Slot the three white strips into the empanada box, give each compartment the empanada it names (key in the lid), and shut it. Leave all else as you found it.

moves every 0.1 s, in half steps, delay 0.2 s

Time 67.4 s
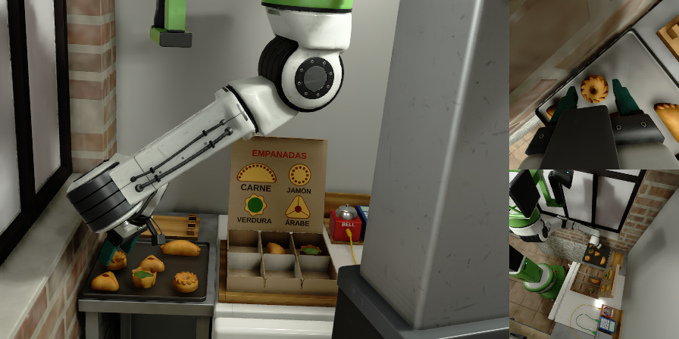C519 R427666553461590520546500589067e446588461

R500504500
R500500500
R502500500500502500497
R500498500500502500496
R500498500
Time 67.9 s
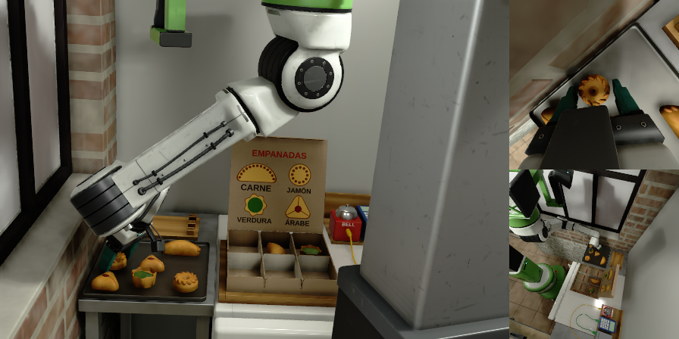C519 R427669553461590520546500589067e447590462

hold
R500500500500498500497
hold
R500498500500500500497
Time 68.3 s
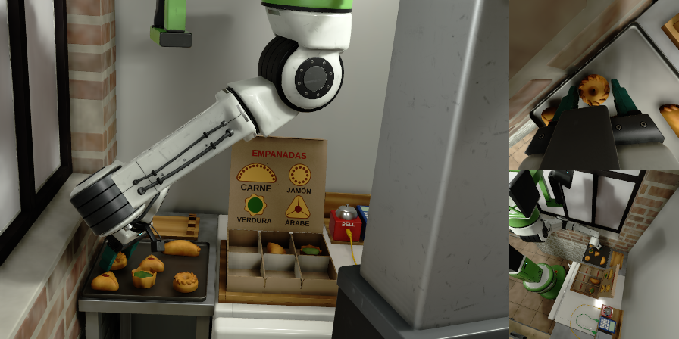C519 R427669553461590521547500588063e447590461

hold
R500500498500500500497
hold
hold
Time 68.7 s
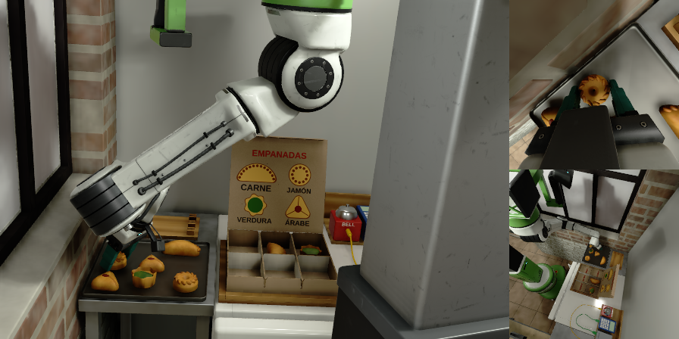C519 R427669553461590520546500589057e447590461

R500500500500500500497
hold
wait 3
R500478500500500500497e490486500
R502454500500500500496e484474497
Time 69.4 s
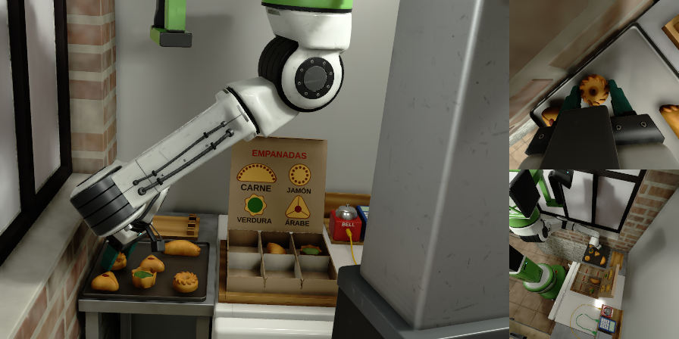C519 R427669553461590520546500589054e447590461

R502430500500500500508
R506418501500500500508
R527424506500496500500
R553440511500490500500e492494521
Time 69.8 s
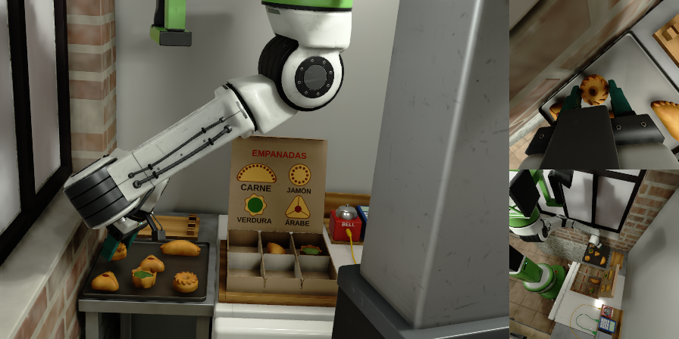C519 R427660553461590520546500589052e444585460

R580466519500486500500e500514541
R597488523500484500500e513532554
R609498525500482500500e523544564
R612498523500482500500e530546572
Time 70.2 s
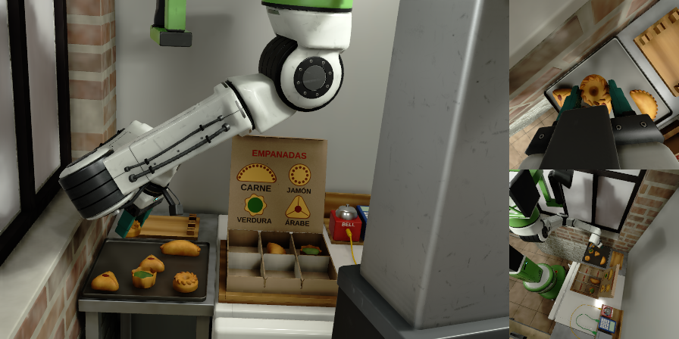C519 R438647555460590518540500591053e442584464

R612500523500482500500e535548575
R612500523500482500500e543546578
R612500523500482500500e551546580
R611500525500482500500e559544580
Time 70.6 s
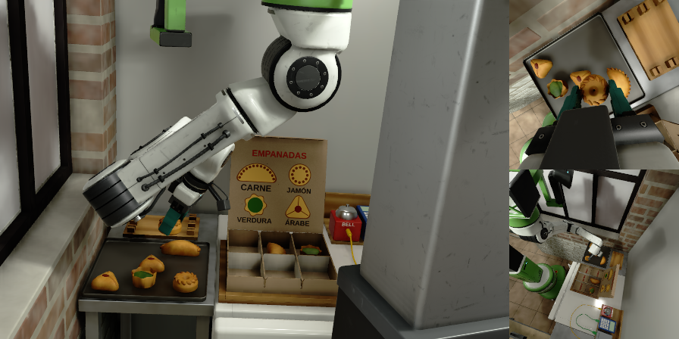C519 R462647560457590513528500596053e448594479

R610500523500482498500e546522591
R606502522500482498500e517476616
R594510520500486500500e511462615
R580518517500488500500e524476589
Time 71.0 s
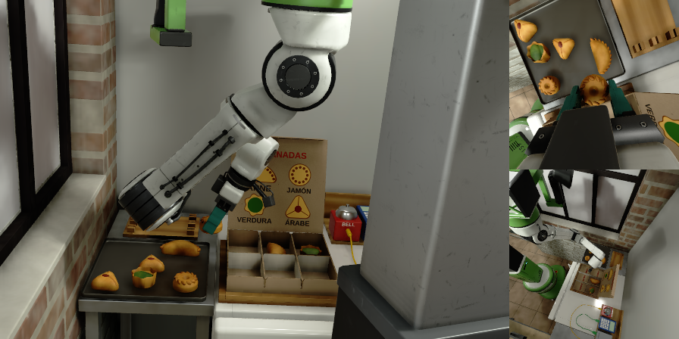C519 R486647566456590506514500599053e459602497

R549526510500492498500e519486553
R519530506e504486528
R504522501e498490510
R500508500500500500500e500496502
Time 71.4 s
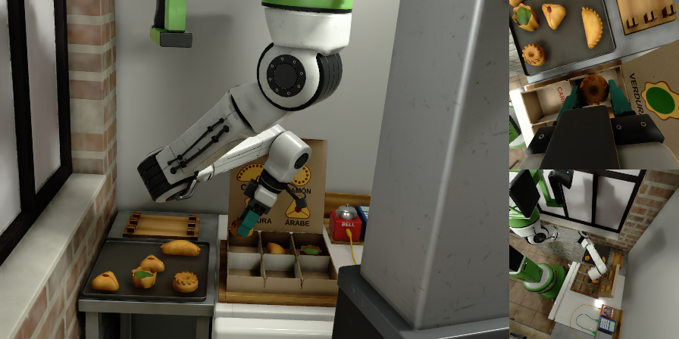C519 R503651569456590502505500600053e463596517

R500500500e500498500
hold
R500500500500500500506
R500516500e497494505
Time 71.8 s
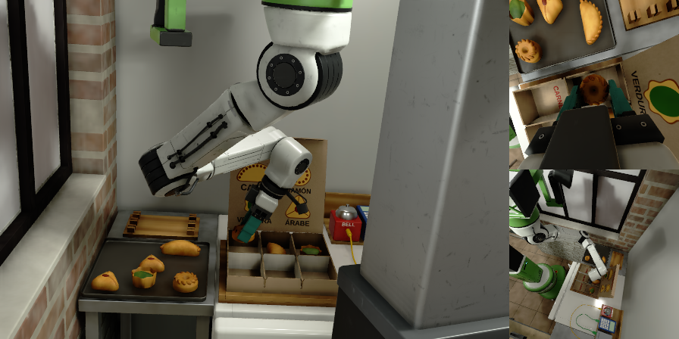C519 R503653570456590502504500600053e463595518

R500536500e498490512
R500546500e503498507
R498548500e507510497
R500540500e508512493
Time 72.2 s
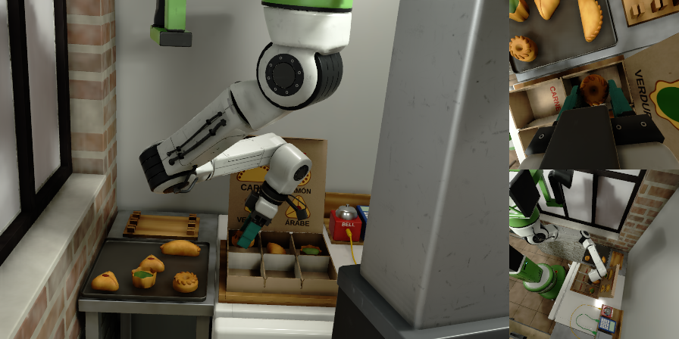C519 R503659570456590502504500600052e463594520

R500528500500500500510e507508495
R502514500e504504499
hold
R500500500
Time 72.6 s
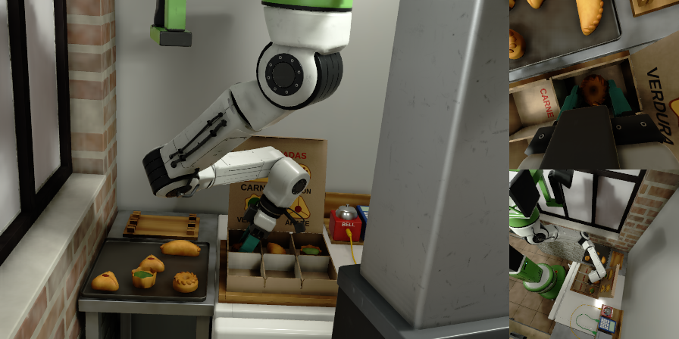C519 R503667570456590502504500600052e464596519

hold
hold
R500500500
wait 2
R500476500
R500450500
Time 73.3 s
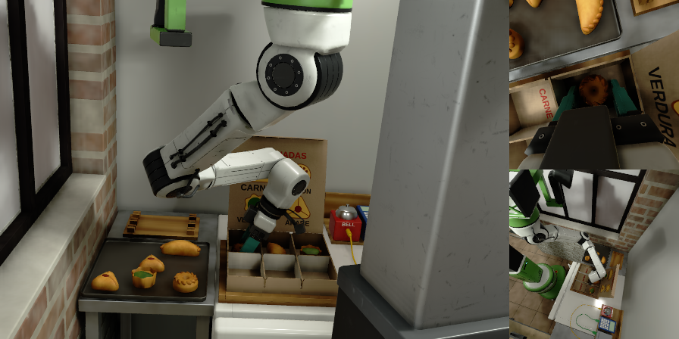C519 R503667570456590502504500600062e464596519

R498428500500498498500e478472508
R493418496503494495506e465452513
R470434490515482487500e445462472
R448460483527468477500e437488413
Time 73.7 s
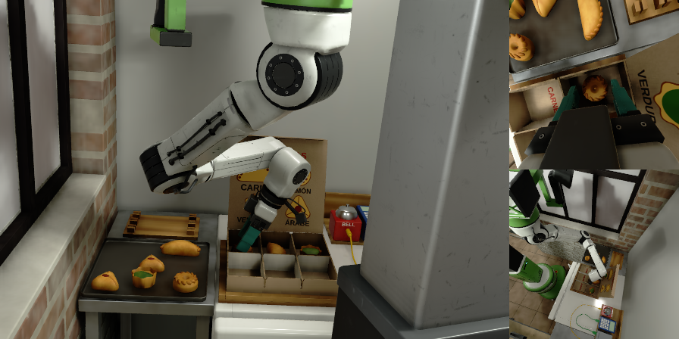C519 R503658570456590502504500600062e462593520

R435482478534462472500e443508374
R431494477536460473500e456512360
R427500477536456475500e473516355
R425500476532454476500e489516359
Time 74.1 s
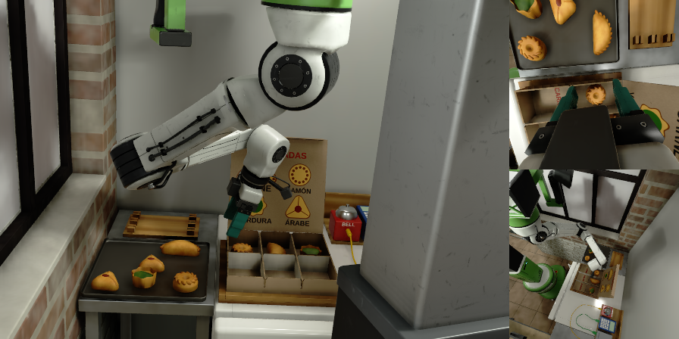C519 R493648567469594511483483597068e450588504

R421498475526452473500e503514368
R422498473521452470500e515512381
R424500472514454464500e521512398
R428500473511456459500e526512416
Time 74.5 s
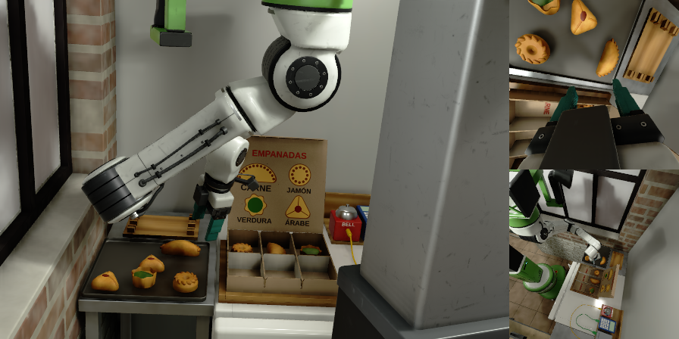C519 R477647562481595525447468578068e447592474

R432500475509456457500e529514429
R436502476509460457500
R443520480512466462500
R454538484512472470500
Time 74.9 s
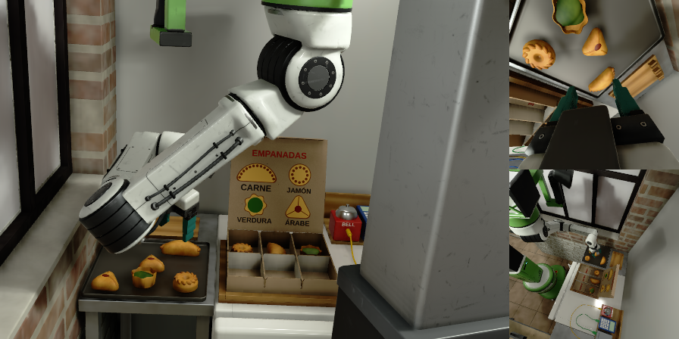C519 R461647556499595531416483552068e453594455

R473544490508484483500
R491536496501494494500
R500520500
hold
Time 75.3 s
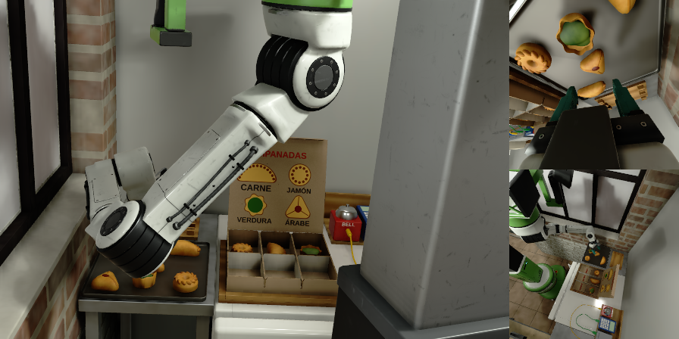C519 R452654552513591540405500533068e461600448

hold
hold
R500516500
R500534500
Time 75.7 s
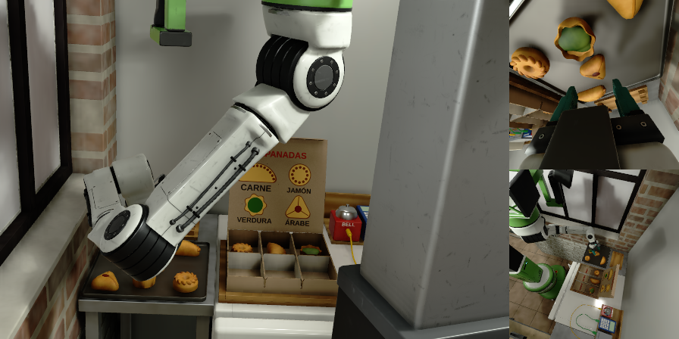C519 R451657552513591539405500532068e462601448

R500544500e507510504
R500544500500502500500
R498536500
R500526500
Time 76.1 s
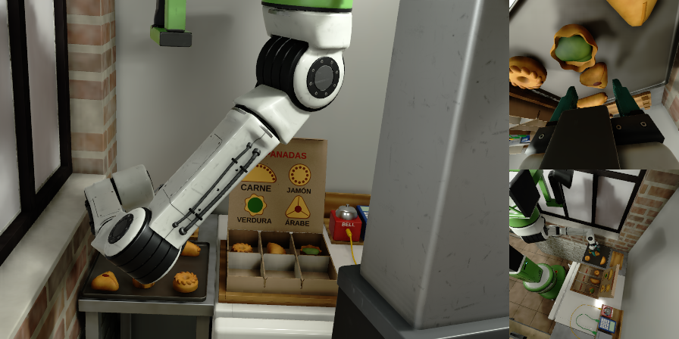C519 R451664552514591539405500532068e463603449

R500514498
hold
R500500500
R502500500500500500497
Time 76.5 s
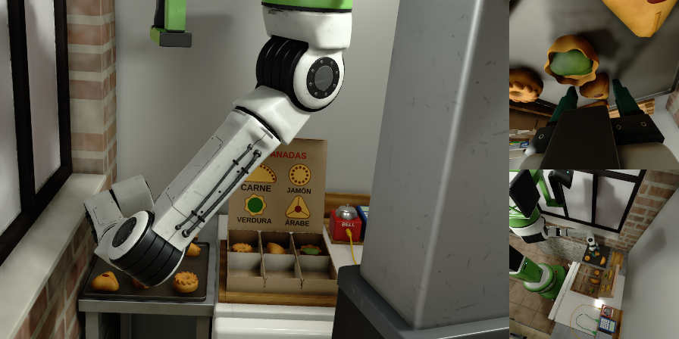C519 R451669552514591539406500533068e465604450

R500500500500500500496
R500498500
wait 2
R500500500500500500497
hold
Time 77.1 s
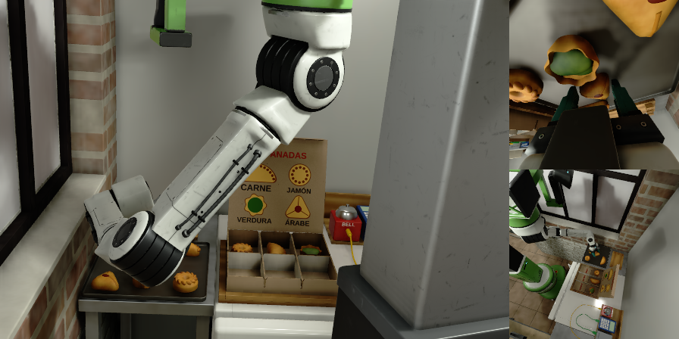C519 R451669552514591539406500533064e465604450

R500500500500500500497
hold
R500498500500500500497
hold
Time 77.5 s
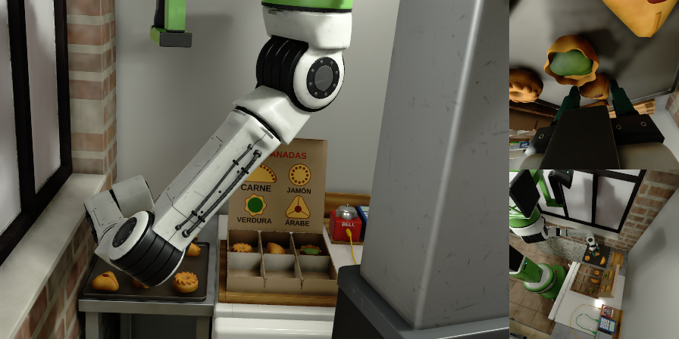C519 R451669552514591539406500533058e465604450

R500500500502500500497
hold
hold
R500498500500500502497
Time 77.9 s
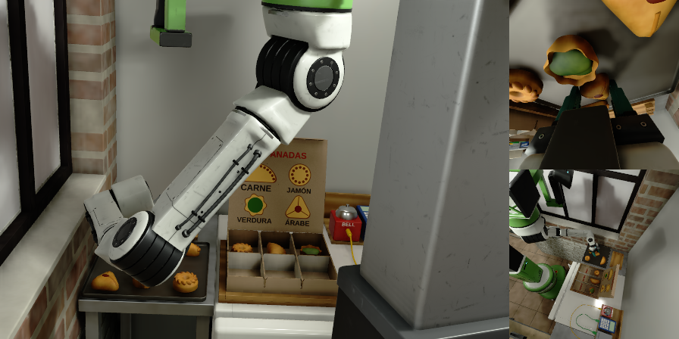C519 R451669552514591540406500533054e465604450

hold
hold
hold
R500476500
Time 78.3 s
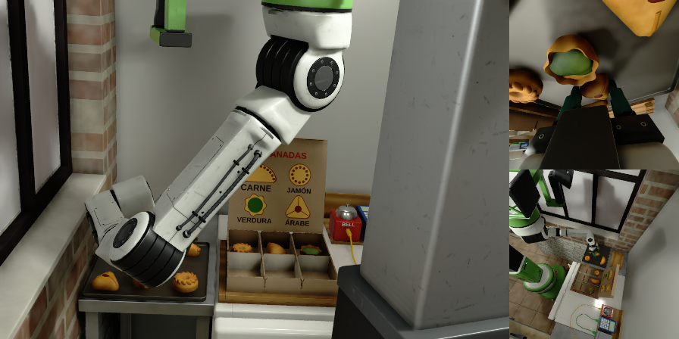C519 R451669552513591540406499533052e465604450

R502448500
R504424499500502500500e475474491
R511412498500506498500e469468491
R540424494500518498500e475474493
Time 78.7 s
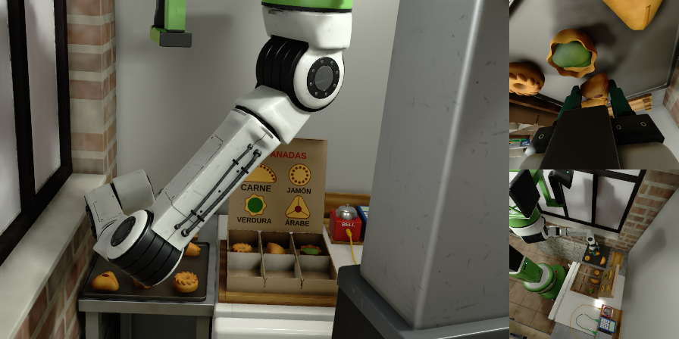C519 R451664552513591540406499533052e464603449

R575448491498532500500e483482494
R603472487498544500500e490490500
R618490484500552500500e492494507
R626500482500556500500e491498514
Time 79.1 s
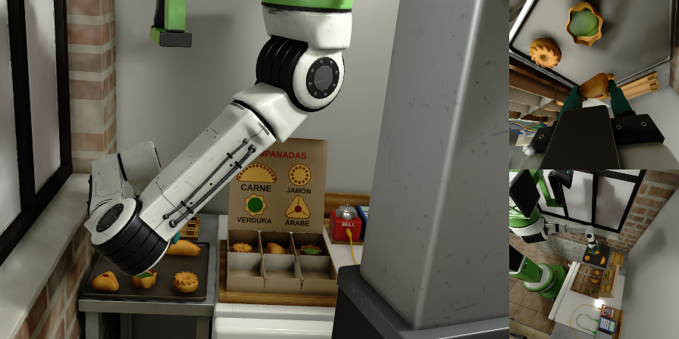C519 R460648551518591537411499545052e459598447

R628502482500558500500e488500526
R626500482500558500500e488502538
R627500480498556500500e488504549
R627500480498556498500e489510561
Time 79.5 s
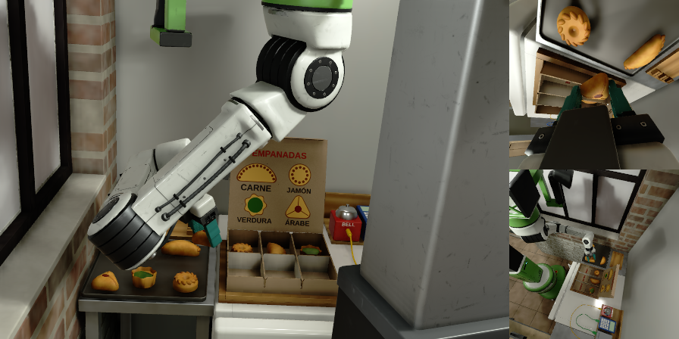C519 R487647548531591527436499577052e457597450

R623502481500556498500
R610508482500552500500
R593516485500542500500
R557526492500526500500
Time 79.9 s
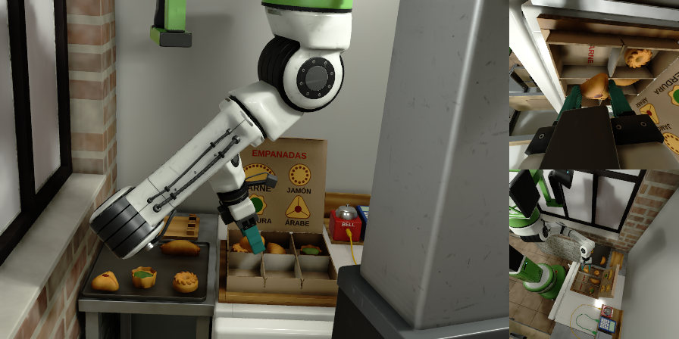C519 R514647543540591511474499597052e454599463

R523532497500510500500
R504522499
hold
hold
